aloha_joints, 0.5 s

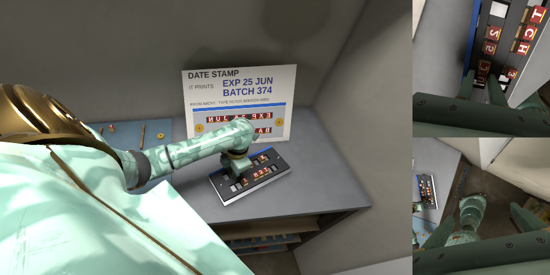R joints 145 40 -123 95 -90 112 -172, 428 -242 533, 2 0 -100, 0 -100 0, 110. L joints 16 24 -24 95 68 -120 49, 397 249 43, 0 0 -100, -29 -96 0, 27. Torso joints 457. Base. Head 46 51. Camera 85 55 669, 44 46 -77, 72 -70 0
[0.275, 0.417, -0.425, 1.659, 1.188, -2.092, 0.851, 0.25, 2.537, 0.706, -2.145, 1.665, -1.563, 1.960, -3.009, 1.00, 0.457, 0.000, 0.000, 0.000, 0.802, 0.885]

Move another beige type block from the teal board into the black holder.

[0.131, 0.550, -0.347, 1.923, 1.344, -2.216, 0.935, 0.25, 2.539, 0.706, -2.144, 1.668, -1.563, 1.960, -3.007, 1.00, 0.457, 0.000, 0.000, 0.000, 0.802, 0.885]
